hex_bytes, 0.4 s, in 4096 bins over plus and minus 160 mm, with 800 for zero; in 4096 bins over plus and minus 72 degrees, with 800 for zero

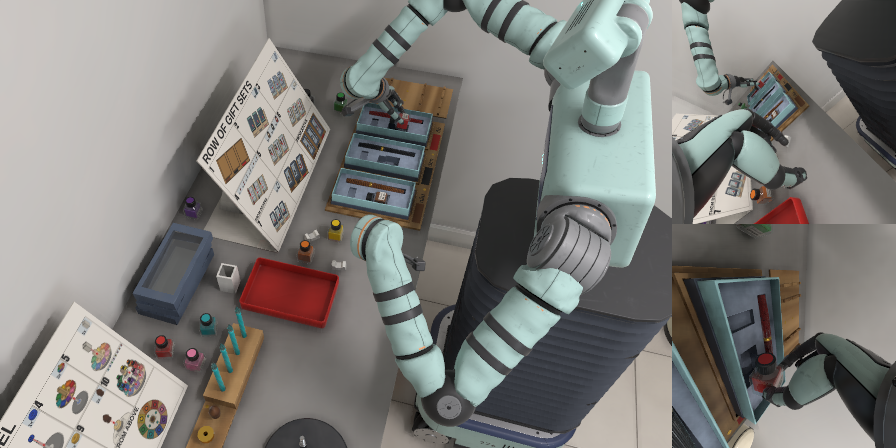R 165 1070 1174, 61 76 -23, 17 16 97, 16, tips 14 19 105, 14 59 105, 5 38 53. L 96 994 685, 0 100 0, -19 0 -98, 23, tips 13 -14 104, 13 -64 105, 6 -37 62. Base. Camera 1142, 0 79 61, 100 0 0

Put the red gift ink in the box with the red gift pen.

82181382E800800800FBE800800800800800800800800800800800800800800800B59800800800800800800800800800800800800
